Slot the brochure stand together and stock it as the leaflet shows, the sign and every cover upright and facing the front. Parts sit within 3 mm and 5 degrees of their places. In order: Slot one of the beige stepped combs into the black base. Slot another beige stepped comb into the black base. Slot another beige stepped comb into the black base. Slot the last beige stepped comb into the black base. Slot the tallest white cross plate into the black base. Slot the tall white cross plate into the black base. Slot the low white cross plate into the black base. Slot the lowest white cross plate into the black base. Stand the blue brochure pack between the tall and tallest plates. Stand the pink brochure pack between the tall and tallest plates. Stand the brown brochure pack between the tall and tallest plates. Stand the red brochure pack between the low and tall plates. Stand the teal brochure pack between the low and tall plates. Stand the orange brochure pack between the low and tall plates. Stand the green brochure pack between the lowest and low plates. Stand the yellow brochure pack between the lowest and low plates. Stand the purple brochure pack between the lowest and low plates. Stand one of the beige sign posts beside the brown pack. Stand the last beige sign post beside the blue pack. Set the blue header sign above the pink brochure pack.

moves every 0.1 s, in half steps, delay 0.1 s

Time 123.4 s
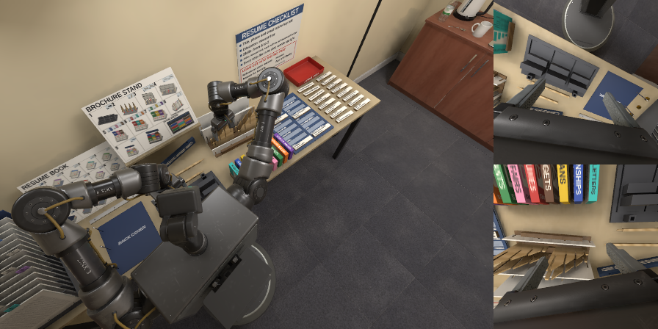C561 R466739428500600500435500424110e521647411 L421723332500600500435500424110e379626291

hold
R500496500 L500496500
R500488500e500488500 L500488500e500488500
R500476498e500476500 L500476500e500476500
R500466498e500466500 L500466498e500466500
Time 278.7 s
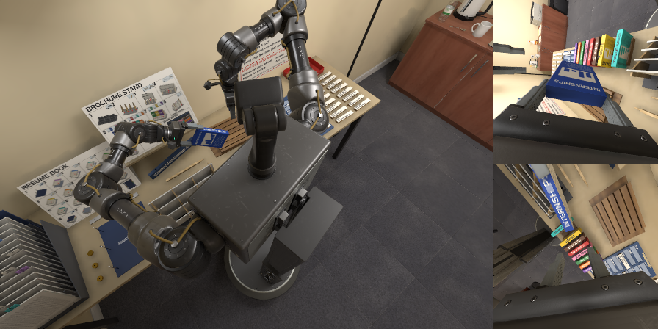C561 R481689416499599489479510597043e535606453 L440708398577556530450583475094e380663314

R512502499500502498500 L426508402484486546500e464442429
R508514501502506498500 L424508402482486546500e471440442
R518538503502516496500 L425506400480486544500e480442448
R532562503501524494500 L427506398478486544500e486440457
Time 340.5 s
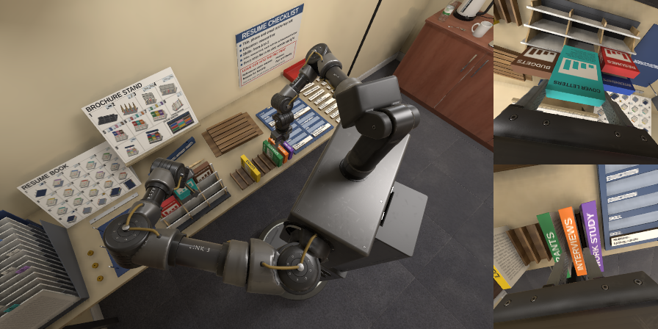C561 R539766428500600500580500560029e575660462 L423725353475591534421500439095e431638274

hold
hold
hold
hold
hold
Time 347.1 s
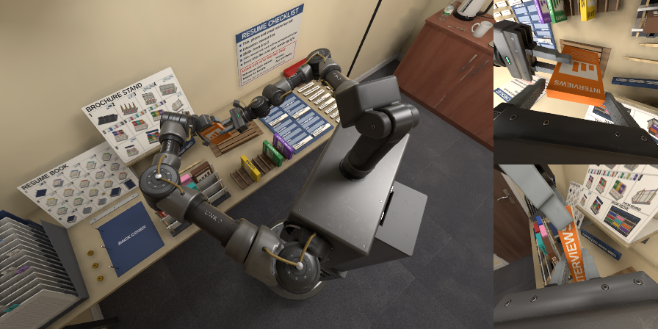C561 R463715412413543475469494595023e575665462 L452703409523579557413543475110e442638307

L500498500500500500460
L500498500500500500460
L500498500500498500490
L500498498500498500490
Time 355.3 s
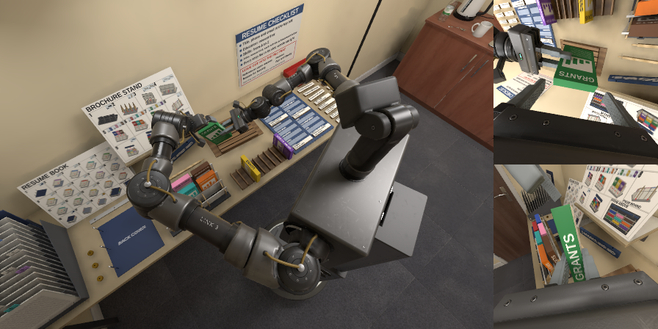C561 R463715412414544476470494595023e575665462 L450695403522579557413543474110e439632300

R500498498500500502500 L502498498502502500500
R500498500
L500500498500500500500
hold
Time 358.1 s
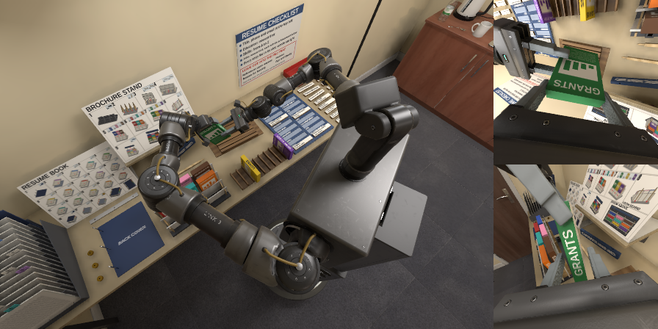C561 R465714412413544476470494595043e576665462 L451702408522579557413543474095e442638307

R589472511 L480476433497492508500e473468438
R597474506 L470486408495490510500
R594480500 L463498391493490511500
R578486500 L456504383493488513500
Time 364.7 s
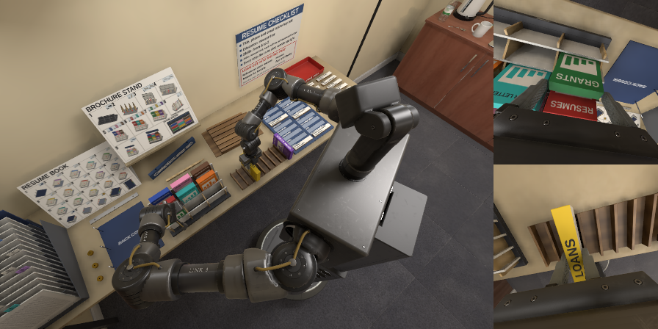C561 R499771397499600499580501560023e530670438 L406754329474591533421500439104e431659254

R489416509511486507500e486434503 L511416515502502498500
R471424518521470514500e480432496 L521426536504506496506
R454430528530454526500e479436488 L533440559507510491500
R442430531533444537500 L547446580509512489500
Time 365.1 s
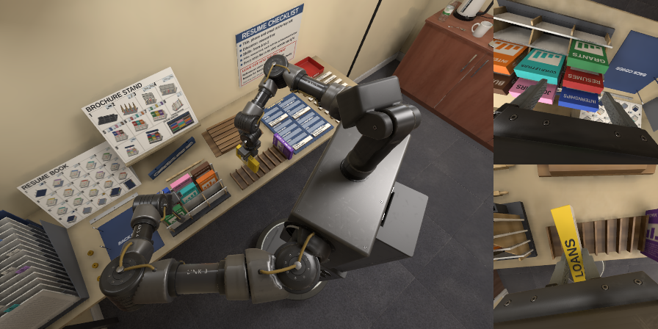C561 R495754400490599510569500572023e528656439 L410737335477590536419503441105e430648253

R435424534534438545500 L556444594511512487500
R440428529528440546500 L556444594511512487500
R448436524520446545500e571486556 L549448582509512489500
R453440520513452541500e592500569 L544454573507510491500
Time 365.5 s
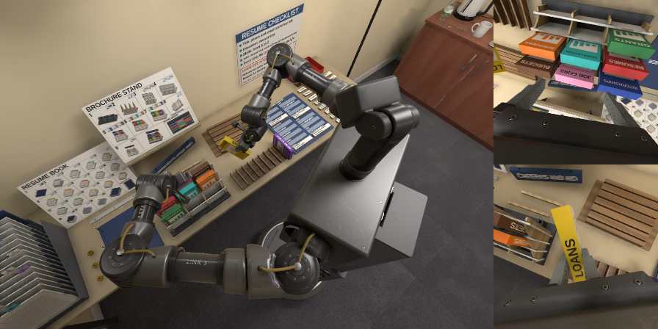C561 R481739406452586518531497595023e531646443 L421725354489589545415515449110e429644263

R457442516509456539500e614524573 L539458565507510491500
R457444514503458540500e626540566 L537460561507510491500
R459446513501458538500e614544549 L537462559507508491500
R461442515499458540500e597538534 L542456567507510489500e508480548
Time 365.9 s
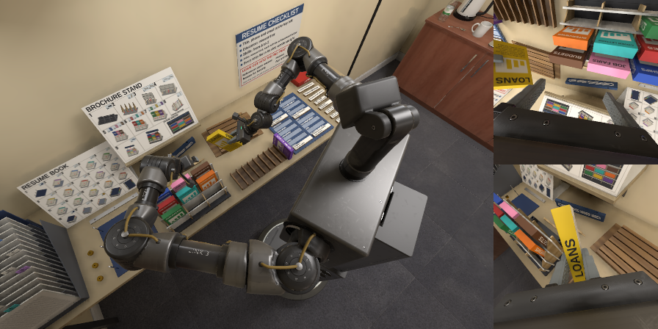C561 R472727409427568502499496600023e553649456 L429716368498587550413523456110e430641273

R461440513495458543500 L549448580507512487500e513480559
R467448513495464537500 L554442592509514485500e518478567
R481466510496478524500 L558440596509514485500
R490482505497488512500 L556442590509512487500
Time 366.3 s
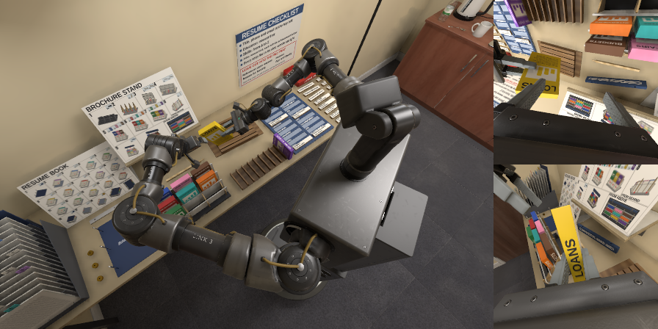C561 R464716412414547478472494596023e569655462 L440705387511583554412534466110e433637285

R496492500 L546450574507510487500
R500496498500500502500 L535462553505508492500
R500498498500500502500 L521478530504506496500
R500498498500500502500 L509490511
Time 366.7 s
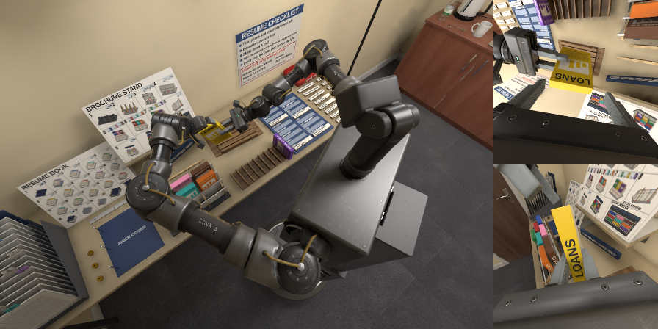C561 R463715412414544475470494595023e570656462 L449695402521580557413542474110e438634299

L502496504502500498500
hold
L500500498
hold
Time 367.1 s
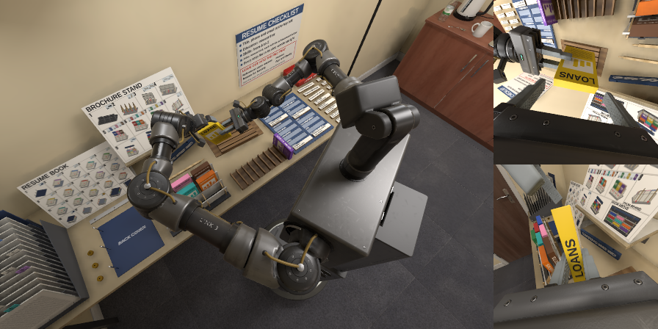C561 R463715412413543475470494595023e570656462 L450695403523579557413543475110e439634300

hold
L502508506
L503518514
L508532523
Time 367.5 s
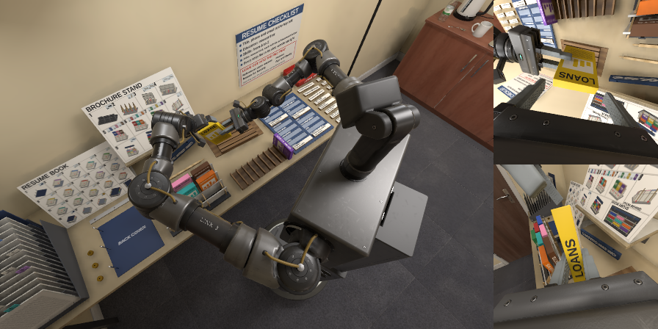C561 R463715412413543475470494595023e570656462 L450696403523579557413543475110e439634301

L510538529502500500500
L510532523
L505520514
L504510504
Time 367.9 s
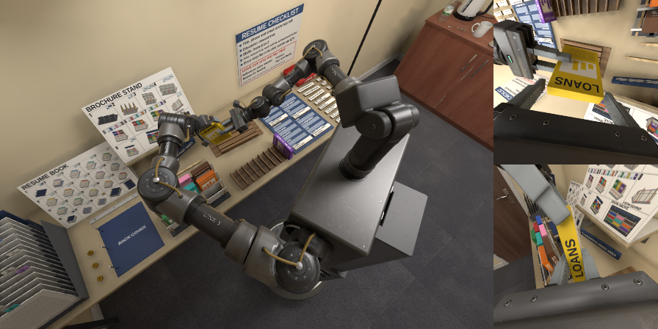C561 R463715412413543475470494595023e570656462 L452703409523578558413544475110e441639306

L502502500500500502460
L500498498500500502460
L500498498500500500460
L500500500500500500460
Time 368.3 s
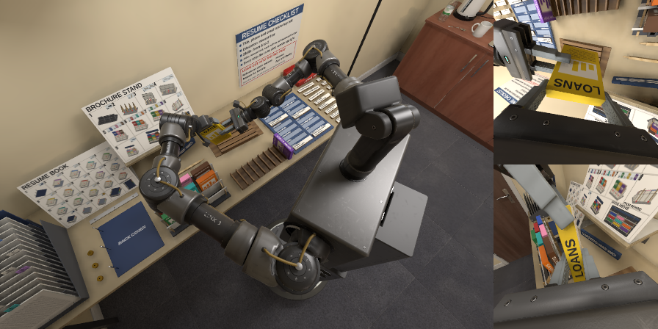C561 R463715412413543475470494595023e570656462 L452703409522578558413543475095e442640307

R500498500500500500520 L500500500500500500490
L500500498500500500490
L500498498500500500490
hold
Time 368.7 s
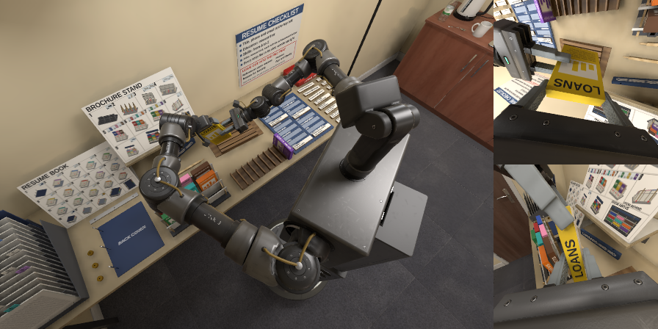C561 R463714412414544475469494595035e570656462 L452704409523579558413543475095e442640307

R502500500 L502496500
hold
R504500500
R518500504500502498500
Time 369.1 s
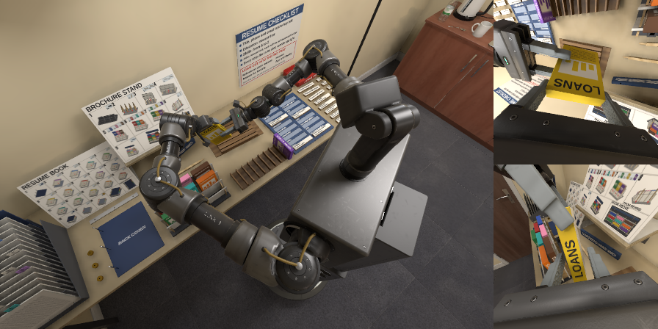C561 R463714412413543475469494595043e570656462 L452704409522579558413543475095e442640307

R537502511501508494500 L500496498
R566512521503518486500 L500486494e498486494
R591528529504528476500 L501476484500498502500
R605552531503540464500 L497472460497494506500
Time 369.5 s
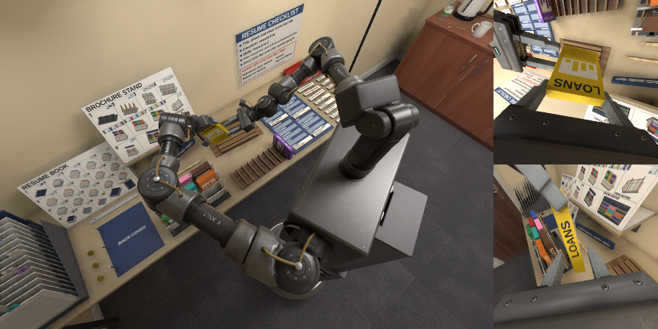C561 R474717416415551484478495597043e577654463 L451702408522579558413543475095e442639307

R607572531502548456486e496476502 L493474436495492508500
R605580531498550454500e468470499 L483484411495490510500e470474428
R605580529494552454500e453478494 L479500391491486513500e471478416
R607580529490552455500e445490491 L478506383489484515500e473476416
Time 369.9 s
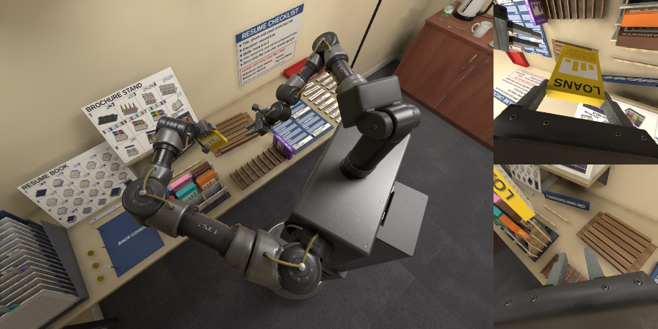C561 R497732423434575510511497599029e579650464 L449698393511582556412534467095e437634296

R611578531486552455500e451502490 L482508383489486515500e479478421
R613576531482552455500e471514492 L484506385489486515500e486478423
R615576529478552458500e500528498 L484506383487484515500e490476431
R614578525475554460500 L482508381487484515500e494478430
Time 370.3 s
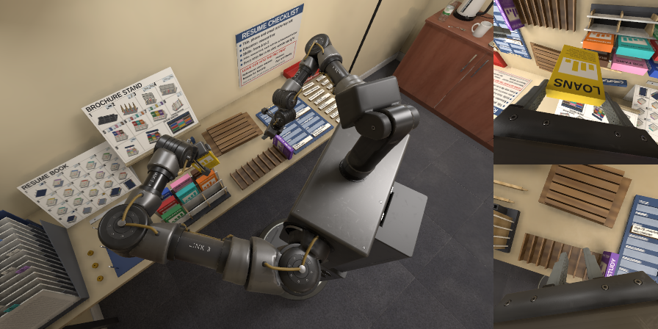C561 R520748429467593519547499588029e572651463 L445700368495587549413521455095e432629278

R610576521471552464500 L482508381487484515500e496482432
R592560514472544472500 L481514389487484513500e499484444
R573548510476534478500 L478522401487486511500
R549532506485522487500 L476538430489490509500
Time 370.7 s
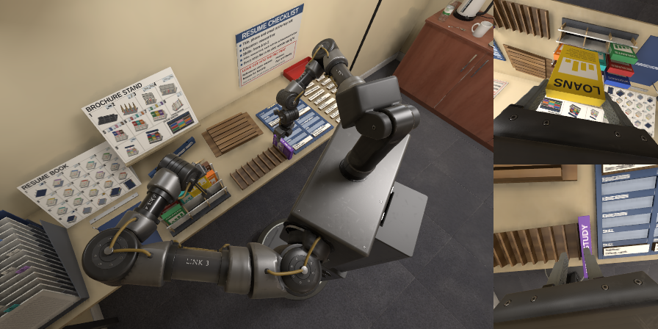C561 R542763433495600505575500566029e581656464 L441703343480590540418507443095e431625263

R524516504492512495500 L471554462491492507500
R508506501496504496500 L468570497494494504500
L470576523
L471578535e495556533
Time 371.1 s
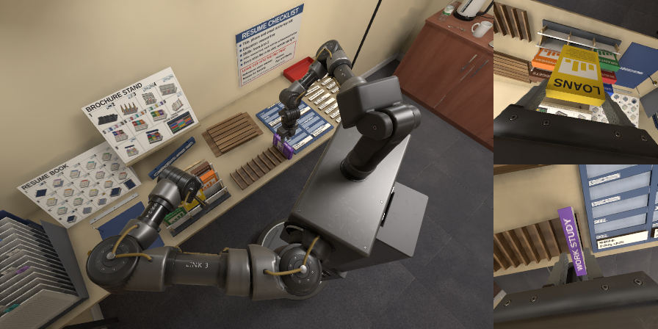C561 R547767434500600500580500560029e585658464 L435715337474591534421500439095e430631261

L473574536e497552532
L478562530
L484548523
L489530515
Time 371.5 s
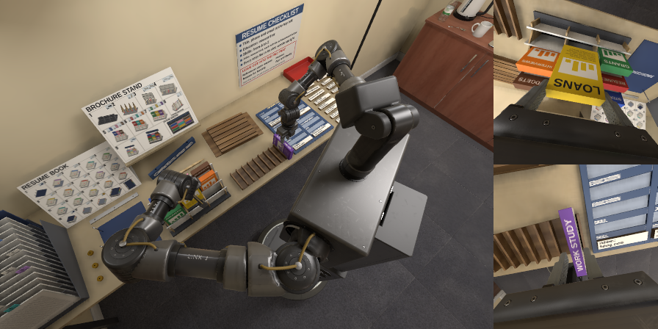C561 R547767434500600500580500560029e585658464 L429731344474591533421500439095e429643266

L495514506
hold
L502498502
hold
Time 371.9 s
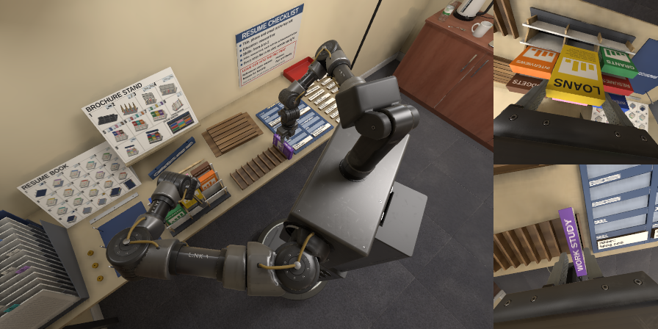C561 R547767434500600500580500560029e585658464 L428734346474591534421500439095e430647268

hold
hold
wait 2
R500510500 L500506500
R500524500 L498514500500500502500
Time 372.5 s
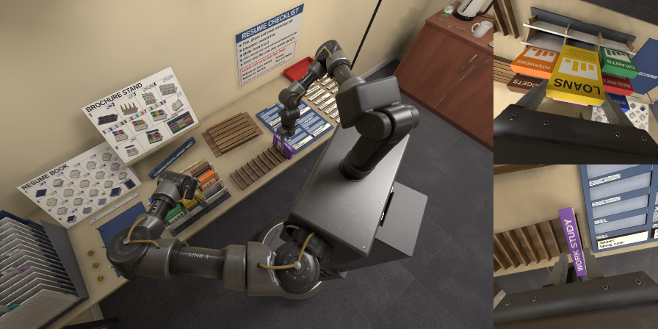C561 R547767434500600500580500560029e585658464 L428734346474591534421500439095e430647268

R498540500502500500500 L498524500
R498546498 L500534500
R500538500 L500548500
R500526500 L502558500e505534510
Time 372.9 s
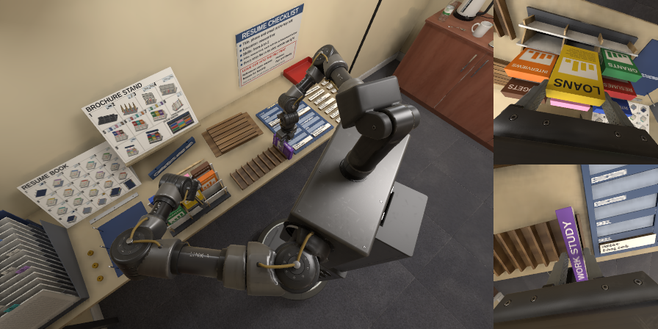C561 R547774434500600500580500560029e583663463 L428739346473590534421499439095e430651269

R500514498 L502562498
L500560500
L502556498
L500544498
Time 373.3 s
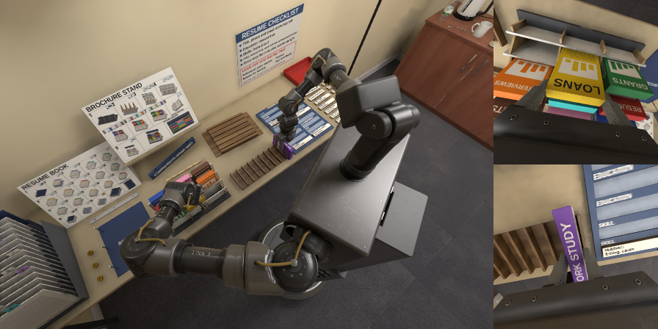C561 R547778434500600500580500560029e582666462 L428753346473590534421499439095e431660270

L500528498
L502514500
hold
hold
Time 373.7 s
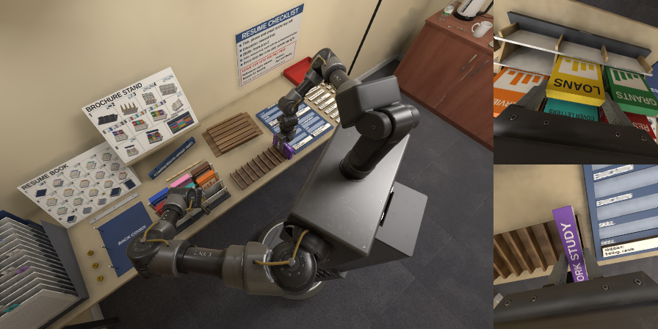C561 R547778434500600500580500560029e582666462 L428760346473590534421499439095e432665271

hold
hold
R500498500500500500470
hold
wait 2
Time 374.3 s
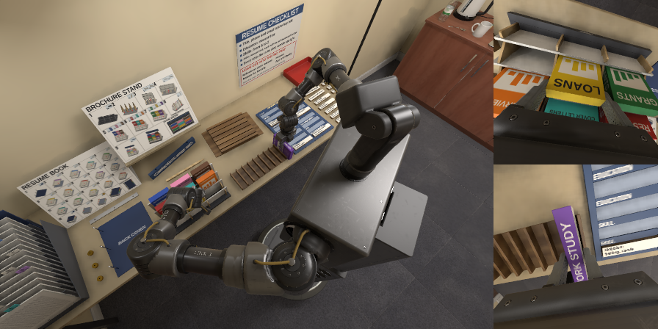C561 R547778434500600500580500560028e582666462 L428760346473590534421499439095e432665271

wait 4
L500502500500500500510
L500502500500500500503
R500496500 L500496500
R500486500 L500486500
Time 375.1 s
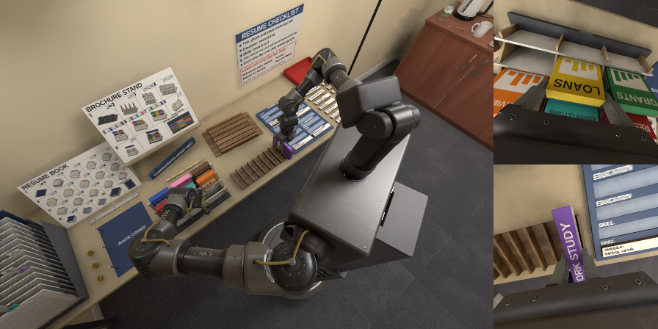C561 R547778434500600500580500560023e582666462 L428760346473590534421499439103e432665271

R500460500 L500462500e494470499
R500430500 L500430498e490446495
R494416497502496502500 L502410500e490434497
R482418496506492503500 L502402504500502498500
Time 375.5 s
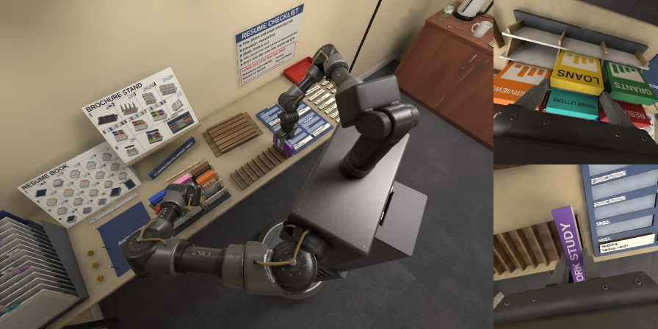C561 R547770434500600500580500560023e584661464 L428752346473590534421499439098e431659270

R459432493513482509500 L507414515502504496512
R431442490519470516500 L513428535505506494500
R408448484526462524500e431476492 L521440558507510489500
R394448481528456528500e427482488 L527440580511514487500
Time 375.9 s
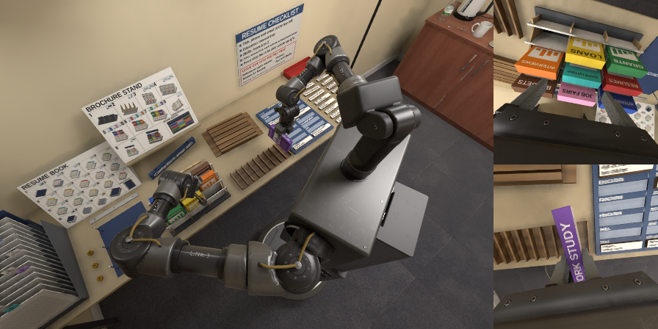C561 R538754432492599509571499571023e580653464 L430733350476590537419503441110e430647270

R386442477527452534500e447488488 L536434593515518485500
R385440473523450538500e475494492 L538430595515518483500
R387440471519450541500e506504501 L540428597512518481500
R387440469515450541500 L540426597512518481500
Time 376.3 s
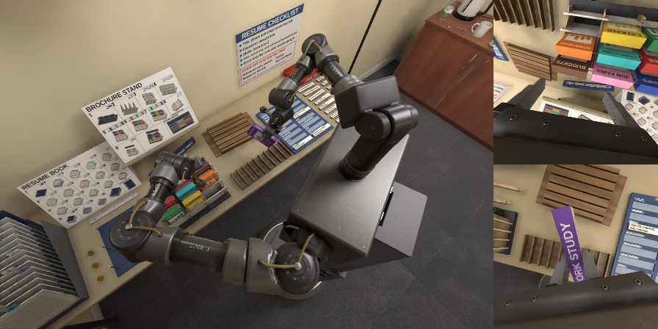C561 R514743427463591520542497591023e568650462 L436719369492588547414517452110e431642279

R387440471512452543500 L540430595512518481500
R385436469508450546500 L540430597512518481500e521478560
R387432469506450546500 L535434587511516483500e523476558
R391432471502452546500 L528446570509514485500e522484552
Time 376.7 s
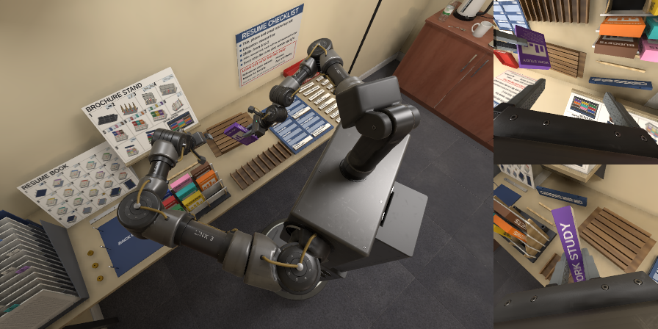C561 R489730420432573508507496600023e575657463 L445704390511583554412534466110e435637291

R401438470498458544500 L520462549507510489500
R415446473495464539500 L510478525505504494500
R442460481496472526500 L503490510502502498500
R467476489497484516500
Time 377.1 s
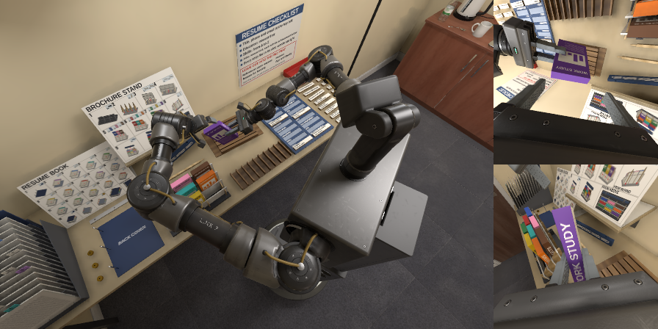C561 R468718414415549482476494597023e576663462 L450695402522579557413542475110e439634300

R488488495497494508500
R498494498498498504500
hold
hold
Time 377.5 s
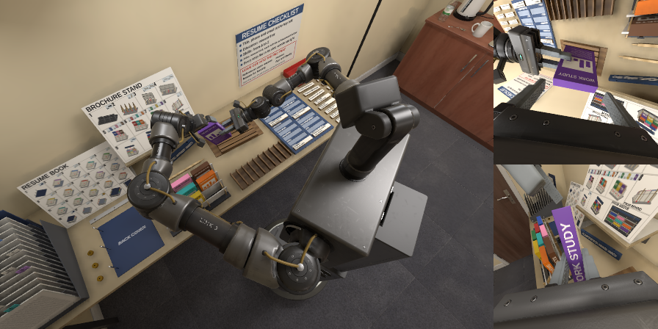C561 R463715412413543475470494595023e575664462 L450695402523579557413543475110e439634301

hold
R500498500
hold
hold
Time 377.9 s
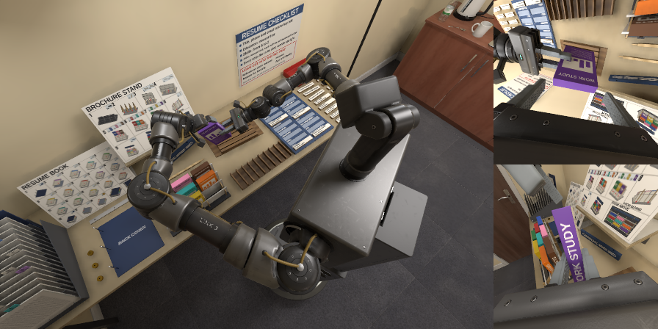C561 R463715412413543475470494595023e575664462 L450695402522579557413543475110e439634300

L504508506
L507518513500500498500
L510532521
L510538527
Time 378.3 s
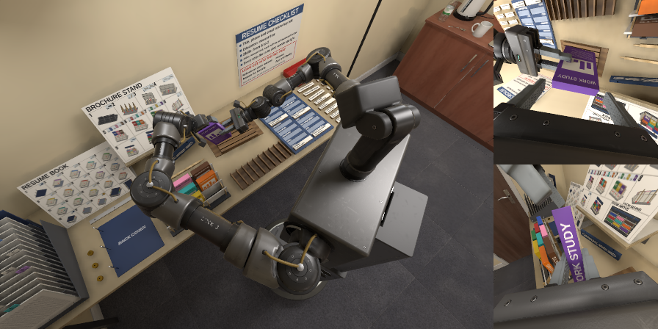C561 R463714412413543475470494595023e575664462 L451697404523579557413543475110e440636302

L510532523
L507520515
hold
L502500500502500500460
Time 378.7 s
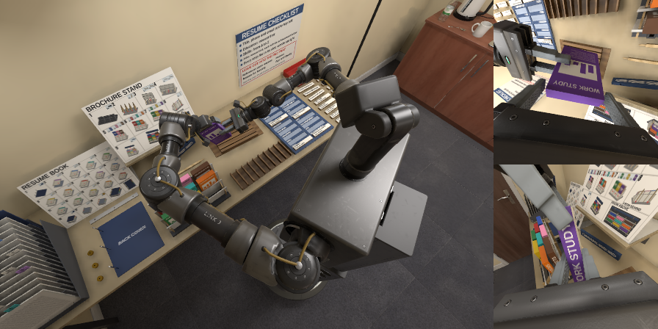C561 R463715412413543475470494595023e575664462 L452704409523579557413543475110e442640307

L500498498502500500460
L500500498500500500460
L500500498500500500460
R500500500500500500520 L500500500500500500490
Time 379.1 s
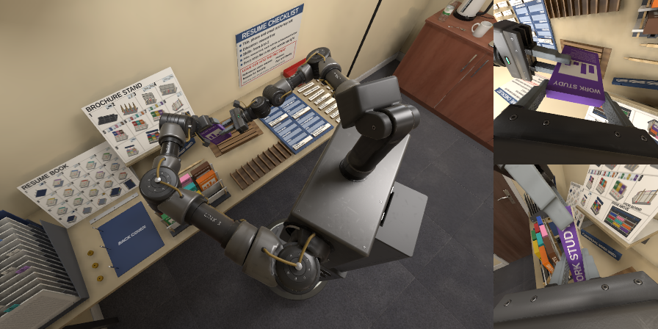C561 R463715412413543475469494595023e575664462 L452704409523579557413544475095e442641307

L500498500500500500490
R502498500 L500498498500500500490
hold
hold
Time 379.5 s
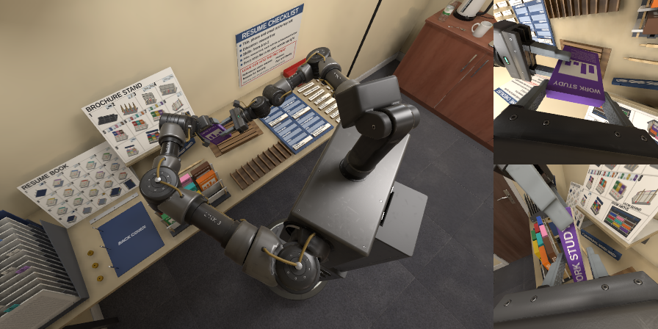C561 R463714412413543475470494595043e575664462 L452704409523579557413544475095e442641307

hold
R502500500
R514496501
R530490504e527486508 L502496498500500500500
R561480509 L507488493498498500500
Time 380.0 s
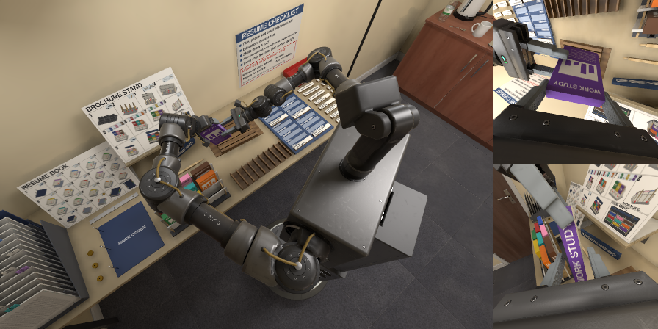C561 R465714412413543475469494595043e576664462 L452704409523579557413544475095e442641307

R589472513 L515480487496496502500
R601476508 L531486467492490505500
R597480504 L550498444489486507500e488482475
R582486501 L556512423483480509500e490476477
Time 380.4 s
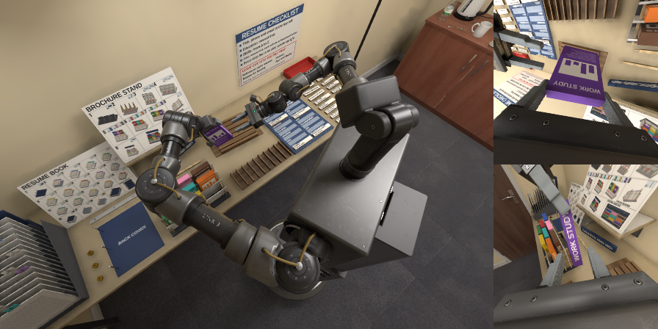C561 R484709415413543475470494595043e592660464 L457702404518582554414540469095e441638305

R562490499 L555520409479478512500e495476484
R538494499 L536528401481480514500e495484484
R518496501 L510530397483482517500e490484475
R506500500 L481536389486484521500e487486467
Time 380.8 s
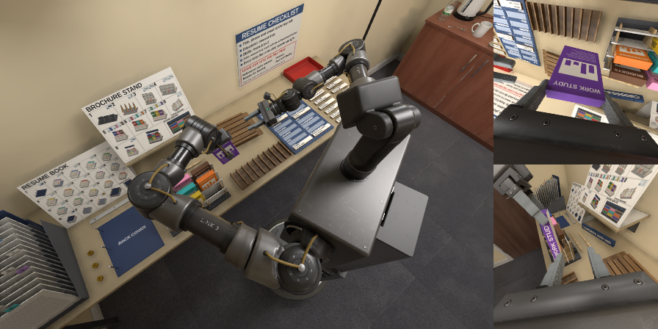C561 R496707415413543475470494595043e607657464 L466706384501590545417525451095e439634300

L461538387488486525500e485490461
L457534395490488523500e487494465
L461530411492490521500
L469530442493492515500
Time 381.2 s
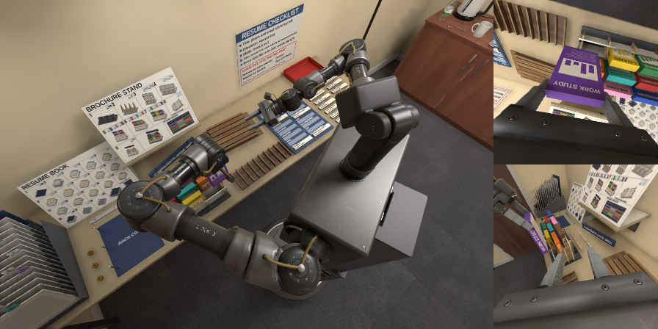C561 R496707415413543475469494595043e608657463 L459714361480591537419506441095e436632293

L478532474495496508500
L478546504
L478558524
L478562528
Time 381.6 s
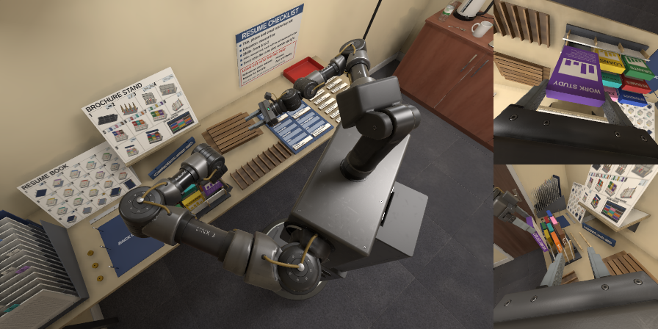C561 R496707415413543475470494595043e608657463 L454723357474591533421500439095e435637291

L478554524
L485536517e502528506
L495516510e502508506
L500504504
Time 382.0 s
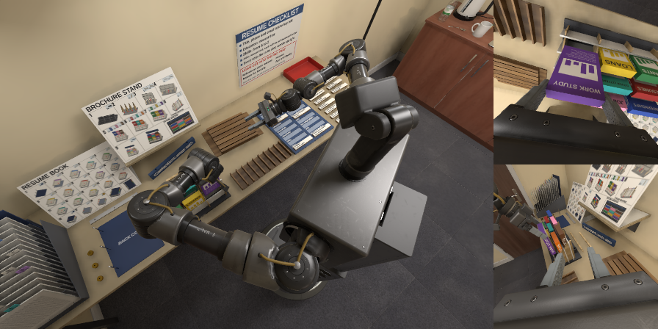C561 R496707415413543475469494595043e608657463 L449733362474591533421500439095e435646292

hold
hold
L500500500
hold
hold
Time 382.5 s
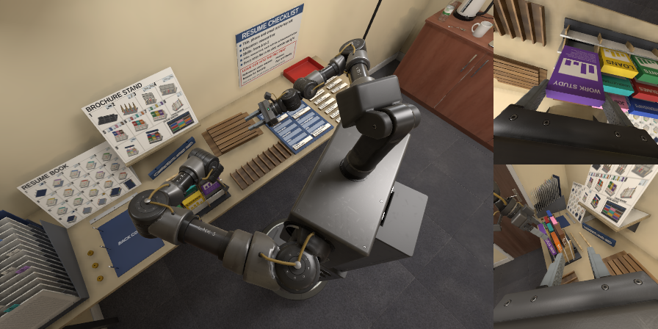C561 R496707415413543475470494595043e608657463 L449734362474591533421500439095e435647293

hold
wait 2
L500504500
L500512500502498502500
L502524500
